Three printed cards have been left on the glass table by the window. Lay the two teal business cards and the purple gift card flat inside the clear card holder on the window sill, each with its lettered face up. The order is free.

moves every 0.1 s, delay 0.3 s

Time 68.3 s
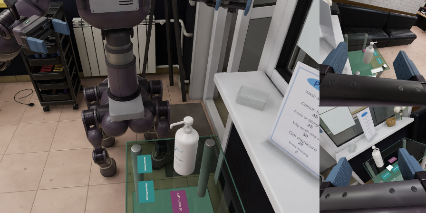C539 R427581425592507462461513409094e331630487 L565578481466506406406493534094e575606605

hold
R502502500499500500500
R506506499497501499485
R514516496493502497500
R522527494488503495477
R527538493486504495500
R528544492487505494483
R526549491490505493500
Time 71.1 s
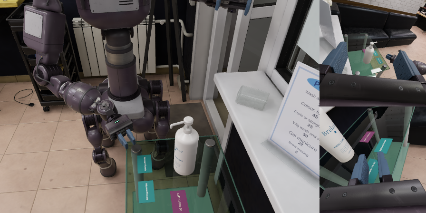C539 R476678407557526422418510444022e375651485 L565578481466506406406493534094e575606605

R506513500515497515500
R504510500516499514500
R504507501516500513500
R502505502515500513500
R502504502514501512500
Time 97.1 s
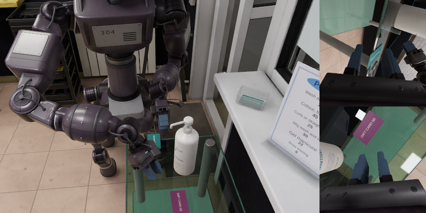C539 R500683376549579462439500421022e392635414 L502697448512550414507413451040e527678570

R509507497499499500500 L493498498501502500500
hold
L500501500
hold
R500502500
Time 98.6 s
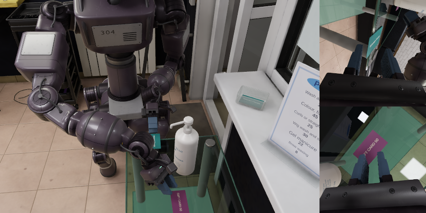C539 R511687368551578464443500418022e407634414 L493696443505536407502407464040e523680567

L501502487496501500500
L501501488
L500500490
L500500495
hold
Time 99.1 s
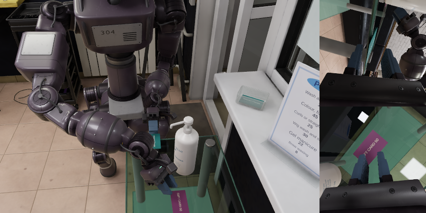C539 R511687368551578464443500418022e407634414 L493697438504519402501402481040e510680568

hold
hold
L500500500500500500460
hold
hold
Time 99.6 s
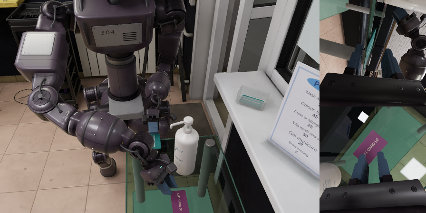C539 R511687368551578464443500418022e407634414 L493697437504519402501402481040e511681567

hold
hold
hold
hold
hold
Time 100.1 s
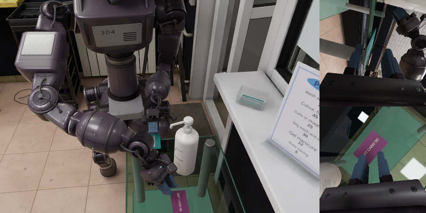C539 R511688368551578464443500418022e407634414 L493697437504519402501402481040e511681567

hold
hold
hold
hold
R504503498 L504496499501498500500
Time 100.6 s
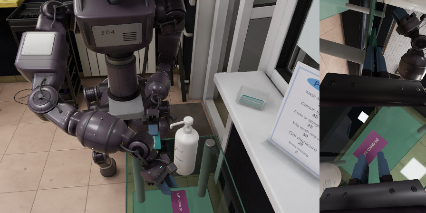C539 R511688368551578464443500418022e407634414 L493697437504519402501402481002e511681567

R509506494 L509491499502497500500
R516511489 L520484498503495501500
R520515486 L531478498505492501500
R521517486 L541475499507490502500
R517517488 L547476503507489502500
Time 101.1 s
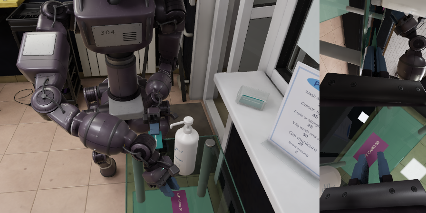C539 R513689366552578464443500418022e409634414 L496695436507521403502402479002e513681566

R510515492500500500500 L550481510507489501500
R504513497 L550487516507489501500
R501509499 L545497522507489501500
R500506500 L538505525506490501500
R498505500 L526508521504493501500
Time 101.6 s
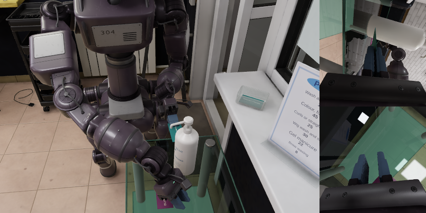C539 R521697360551578464443500418022e425635419 L518684438523533408510406468002e527681564

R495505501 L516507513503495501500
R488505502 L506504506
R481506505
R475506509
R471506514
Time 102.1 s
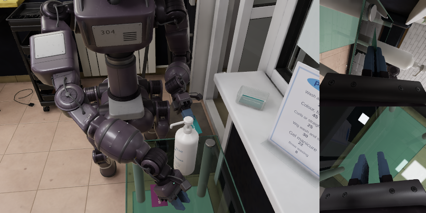C539 R521698361552577464443501418022e426636420 L533686448534541415516409462002e532676572

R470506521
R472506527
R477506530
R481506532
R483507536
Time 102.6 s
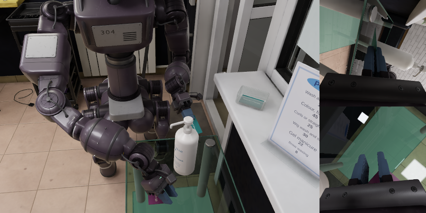C539 R510698367553577463443500418022e410639417 L533686448534541415516409462002e531676573

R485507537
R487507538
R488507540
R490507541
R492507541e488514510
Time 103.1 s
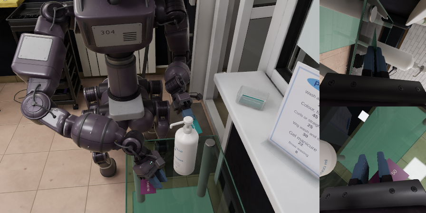C539 R503698382553576462442500418021e396643419 L533686448534541415516409462002e531676573

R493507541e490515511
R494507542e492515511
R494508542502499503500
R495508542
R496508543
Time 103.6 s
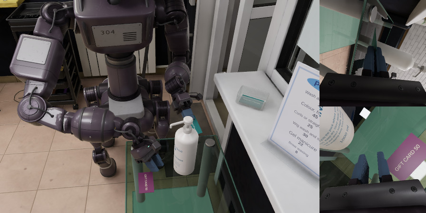C539 R500697400553576462442500419021e390649423 L533686448534541415516409462002e531676573

R497508544
R497508542
R498508540
R498508535
R498508530e501512510
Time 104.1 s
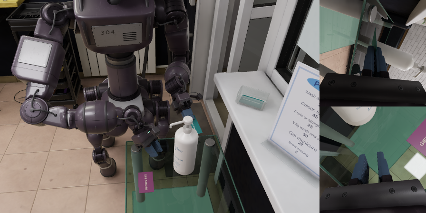C539 R499697418552576462442499419021e388656428 L533686448534541415516409462002e531676573

R498508523
R498507518
R498502513
R498496510
R499488505
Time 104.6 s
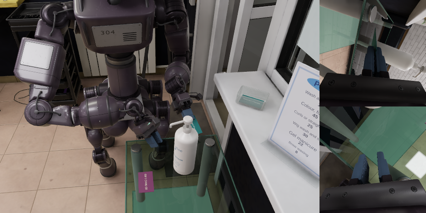C539 R499697428552576462442499419021e389659431 L533686448534541415516409462002e531676573

R500482501
R500488500
hold
hold
hold
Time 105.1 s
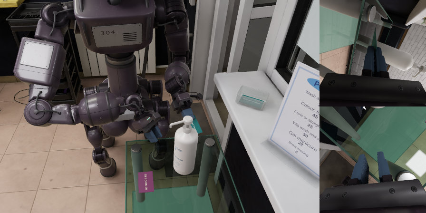C539 R498692431551578464443500418022e389658430 L533685448534541415516409463002e531676573

hold
hold
hold
R500502501 L500502500
hold
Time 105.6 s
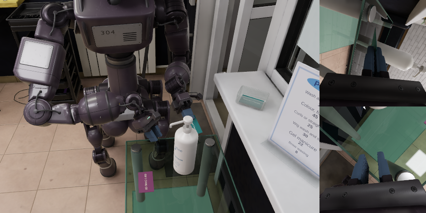C539 R498692430551578464443500418022e389657429 L533685448534541415516409463002e531676573

hold
R500501500
hold
R499500497
R498497492
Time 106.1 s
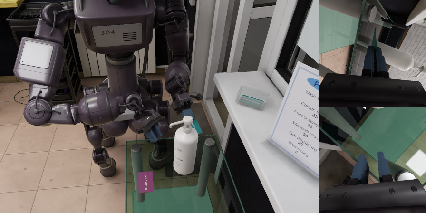C539 R498692430551578464443500418022e389658429 L533686448534541415516409462002e531676573

R495493482500502500500
R492489471501504501500
R488488460501505501500
R486489452501505501500e487483489
R485494448501506501500
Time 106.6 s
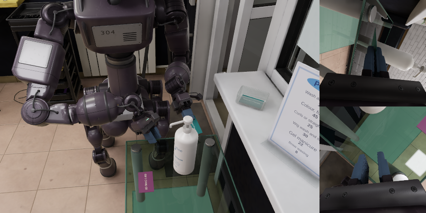C539 R497690425551578463441500419022e388656428 L533686448534541415516409462002e531676573

R485499447502506501500
R485505449501506501500
R486509454501505501500
R489510465501504501500
R493507476500503501500
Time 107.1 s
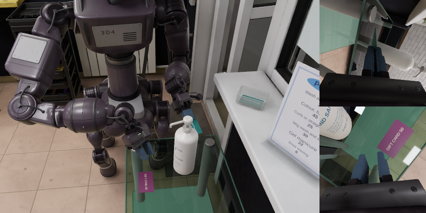C539 R490687400545580461434501425022e382647422 L533686448534541415516409462002e531676573

R496505488
R499503495500501500500
hold
hold
hold
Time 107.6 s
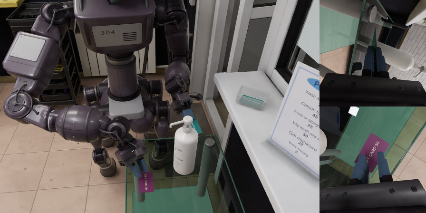C539 R486691386542581459430500429022e381644421 L533686448534541415516409462002e531676573

hold
hold
R500500501
hold
hold
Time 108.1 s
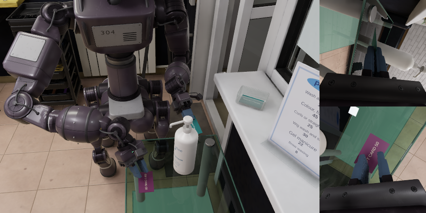C539 R486691386542581459429500429022e381644421 L533686448534541415516409462002e531676573

R500500500
hold
R501500499
R504502496
R507505492
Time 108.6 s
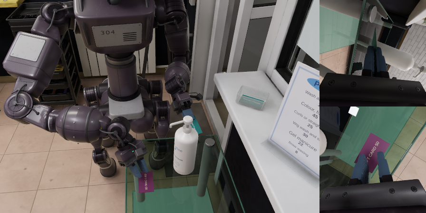C539 R486691387542581459429500429022e381644421 L533686448534541415516409462002e531676573

R512510487
R514513484
R512514488
R506512493
R502509498
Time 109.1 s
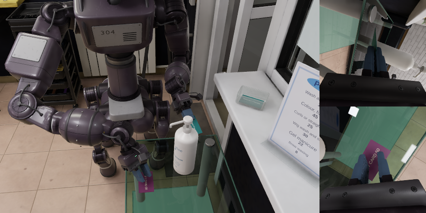C539 R489694383542581459429500429022e385644420 L533686448534541415516409462002e531676573

R500506499
hold
hold
R500504503
R501504506
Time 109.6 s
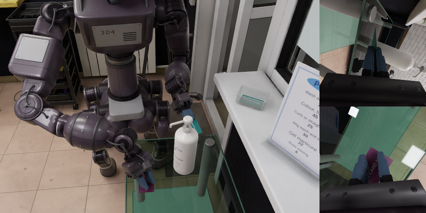C539 R492698380542581459429500429022e389646420 L533686448534541415516409462002e531676573

R503504512 L500500500
R504504517
R506504524
R506505529e502513509
R507505533
